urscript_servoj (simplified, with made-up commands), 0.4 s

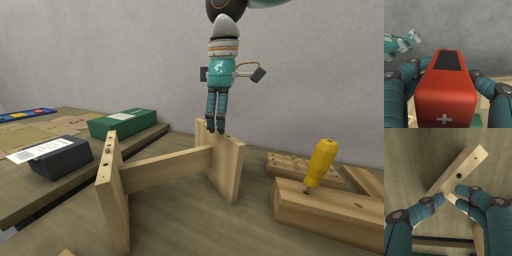R joints 104 40 -90 83 99 -77 -96, 516 -65 951, 6 -2 -100, -94 35 -6, 15, tips 0 -14 143, 12 18 147, -12 18 146. L joints 100 142 -75 119 -65 106 59, 164 527 1133, -3 1 -100, 54 84 -1, 35, tips 0 25 144, 12 -27 146, -12 -27 146. Torso joints 478. Base. Head 0 22. Camera 198 0 1070, 93 0 -37, 0 -100 0
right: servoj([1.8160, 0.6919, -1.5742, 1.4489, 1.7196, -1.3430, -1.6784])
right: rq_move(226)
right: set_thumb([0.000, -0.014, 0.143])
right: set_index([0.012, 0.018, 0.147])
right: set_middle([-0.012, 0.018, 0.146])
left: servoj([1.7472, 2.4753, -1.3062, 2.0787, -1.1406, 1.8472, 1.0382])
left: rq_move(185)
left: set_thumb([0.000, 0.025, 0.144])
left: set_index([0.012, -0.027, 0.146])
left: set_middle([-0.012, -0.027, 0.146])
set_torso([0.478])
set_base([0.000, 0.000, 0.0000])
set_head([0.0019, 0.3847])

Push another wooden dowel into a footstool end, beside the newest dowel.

right: servoj([1.8117, 0.6927, -1.5705, 1.4592, 1.7339, -1.3515, -1.6795])
right: rq_move(203)
right: set_thumb([0.000, -0.026, 0.149])
left: servoj([1.7522, 2.4791, -1.2932, 2.0741, -1.1349, 1.8550, 1.0366])
left: rq_move(215)
left: set_thumb([0.000, -0.019, 0.118])
left: set_index([0.012, 0.013, 0.126])
left: set_middle([-0.012, 0.011, 0.129])
set_torso([0.476])
set_base([0.000, 0.000, 0.0001])
